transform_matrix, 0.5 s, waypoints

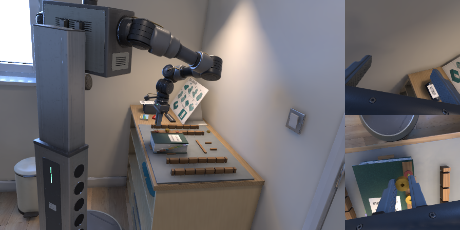R 323 -247 136, -6 6 -100, 70 71 0, 23. L 585 342 435, 85 20 -49, 24 -97 2, 110. Base. Camera -857 -837 652, 87 37 -33, 43 -89 12
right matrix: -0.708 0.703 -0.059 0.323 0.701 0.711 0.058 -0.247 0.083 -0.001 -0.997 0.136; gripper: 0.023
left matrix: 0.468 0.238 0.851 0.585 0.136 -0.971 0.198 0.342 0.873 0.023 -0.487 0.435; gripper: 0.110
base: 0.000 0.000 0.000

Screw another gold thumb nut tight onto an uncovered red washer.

right matrix: -0.917 0.398 0.001 0.331 0.398 0.917 0.000 -0.241 -0.001 0.001 -1.000 0.139; gripper: 0.000
left matrix: 0.468 0.238 0.851 0.584 0.136 -0.971 0.197 0.342 0.873 0.023 -0.487 0.435
